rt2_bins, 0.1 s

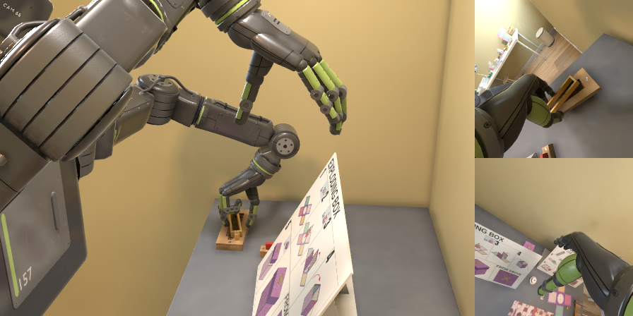R 419 81 1259, 0 0 -100, 100 0 0, 96, tips 15 -12 123, 21 106 124, 4 106 125, -13 107 122, -28 104 102. L 254 587 834, 1 -17 -99, 100 2 1, 22, tips 15 -21 124, 15 -73 126, 7 -44 75, -10 -40 66, -21 -39 60. Base. Camera 494 -648 1504, -17 91 -38, 98 18 -2

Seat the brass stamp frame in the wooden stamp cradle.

0 128 128 128 128 128 128 0 128 128 128 128 128 128 128 128 128 128 128 128 128 128 128 127 128 128 128 128 128 198 128 128 128 128 128 128 128 128 128 128 128 128 128 128 128 128 128 128
